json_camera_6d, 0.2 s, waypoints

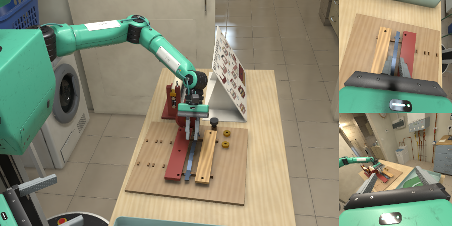R -207 170 699, 79 -27 55, 60 54 -60, 110. L 83 88 1334, -6 100 4, -98 -6 20, 20. Base. Camera 984, -7 -80 -60
{"right": {"position": [-0.207, 0.170, 0.699], "rotation": [0.132, -0.800, -0.586, 0.599, 0.536, -0.596], "gripper": 0.110}, "left": {"position": [0.083, 0.088, 1.334], "rotation": [-0.203, 0.032, -0.979, -0.978, -0.065, 0.201], "gripper": 0.020}, "base": [0.000, 0.000, 0.000]}

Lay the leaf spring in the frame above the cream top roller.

{"right": {"position": [-0.207, 0.170, 0.699], "rotation": [0.132, -0.800, -0.585, 0.599, 0.535, -0.596], "gripper": 0.110}, "left": {"position": [0.084, 0.099, 1.341], "rotation": [-0.203, 0.032, -0.979, -0.978, -0.065, 0.200], "gripper": 0.020}, "base": [0.000, 0.000, 0.000]}
